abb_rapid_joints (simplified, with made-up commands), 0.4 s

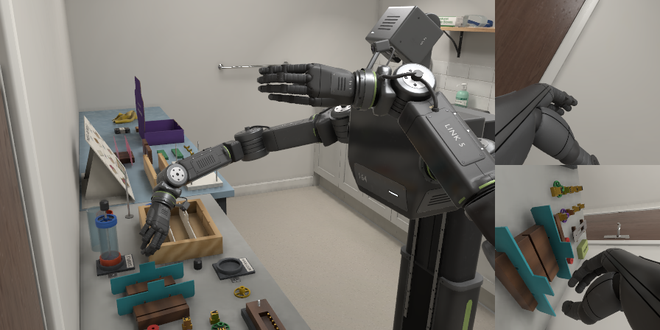R joints 64 47 -73 73 108 -39 -99, 660 -221 974, 64 2 -77, -2 100 1, 18, tips 13 24 104, 20 54 106, 6 55 105, -8 33 56, -18 33 50. L joints 73 59 -27 136 49 -65 119, 464 146 1434, 52 -84 -15, -83 -46 -30, 81, tips 13 10 103, 18 -89 104, 3 -89 105, -11 -90 102, -24 -88 86. Torso joints 793. Base. Camera 794 810 1535, -35 -88 -32, -93 38 0
T_ROB_R: MoveAbsJ [64.3,46.8,-72.5,72.8,108.5,-39.2,-98.8], v10, fine, tool0;
T_ROB_R: g_MoveTo 18.0;
T_ROB_R: Set_thumb [12.7,23.9,104.4];
T_ROB_R: Set_index [20.0,54.4,105.5];
T_ROB_R: Set_middle [5.7,54.7,105.0];
T_ROB_R: Set_ring [-8.3,33.4,55.9];
T_ROB_R: Set_little [-18.3,32.9,49.6];
T_ROB_L: MoveAbsJ [72.8,58.6,-27.0,135.6,49.0,-64.9,118.9], v10, fine, tool0;
T_ROB_L: g_MoveTo 80.6;
T_ROB_L: Set_thumb [12.6,10.3,103.3];
T_ROB_L: Set_index [17.8,-89.0,104.3];
T_ROB_L: Set_middle [3.3,-89.5,105.3];
T_ROB_L: Set_ring [-10.6,-90.1,102.1];
T_ROB_L: Set_little [-23.7,-87.9,85.7];
Set_torso [792.8];
Set_base [0.0,0.0,0.0];

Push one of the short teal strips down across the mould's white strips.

T_ROB_R: MoveAbsJ [63.8,45.2,-73.1,70.4,110.9,-39.1,-103.3], v30, fine, tool0;
T_ROB_R: g_MoveTo 18.1;
T_ROB_R: Set_thumb [12.6,23.7,104.4];
T_ROB_R: Set_index [20.0,54.8,105.6];
T_ROB_R: Set_ring [-8.3,33.3,55.9];
T_ROB_R: Set_little [-18.2,32.9,49.7];
T_ROB_L: MoveAbsJ [72.6,58.6,-26.9,135.7,48.9,-64.7,118.9], v10, fine, tool0;
Set_base [0.0,-0.2,0.0];
